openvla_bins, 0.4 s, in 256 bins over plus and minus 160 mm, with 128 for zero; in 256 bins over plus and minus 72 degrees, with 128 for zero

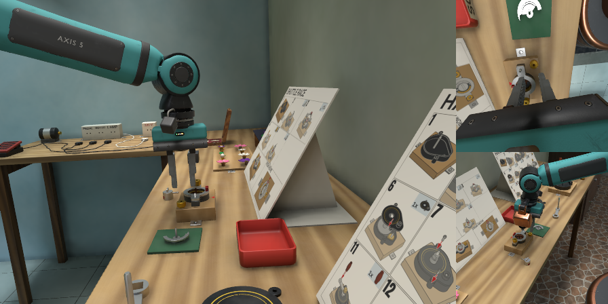R -97 63 716, 5 98 20, -99 8 -15, 28. Camera 284, -5 -98 -20

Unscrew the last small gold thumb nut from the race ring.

131 124 139 132 201 143 64
